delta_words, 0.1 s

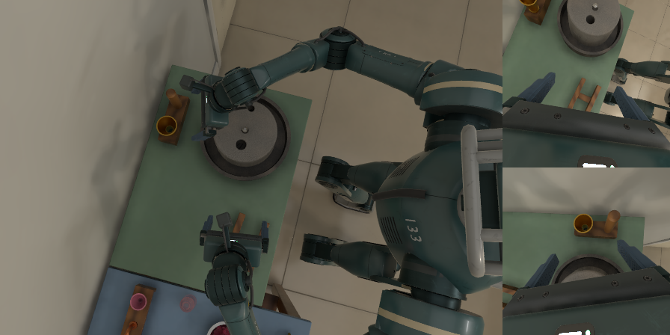R -129 896 282, -53 85 -1, -3 -1 100, 110. L -26 849 12, 5 86 50, 99 0 -11, 110. Base. Camera 1796, 1 99 16, 100 -1 0

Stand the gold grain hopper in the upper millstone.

R left 27 down 13 near 8 cw 7 L right 0 tipaway 0
